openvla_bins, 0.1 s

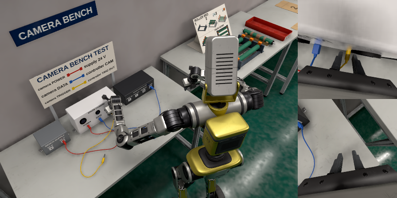R 273 -75 1651, -7 42 91, 96 -23 18, 30. L -255 94 1635, -24 40 88, 76 -49 43, 30. Base. Camera 1281, -4 -69 -72

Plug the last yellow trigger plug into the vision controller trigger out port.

128 128 128 128 128 128 69 130 125 121 128 128 128 68 128 128 128
